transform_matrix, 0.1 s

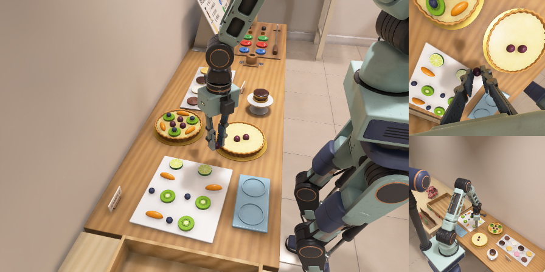R 445 121 86, 0 0 -100, -69 -72 0, 20. Base. Camera 336 775 678, 16 -74 -65, -97 -22 1
matrix: 0.722 -0.692 -0.002 0.445 -0.692 -0.722 -0.001 0.121 0.000 0.002 -1.000 0.086; gripper: 0.020
base: 0.000 0.000 0.000

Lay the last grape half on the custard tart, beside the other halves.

matrix: 0.659 -0.752 -0.002 0.426 -0.752 -0.659 -0.001 0.077 0.000 0.002 -1.000 0.085; gripper: 0.019
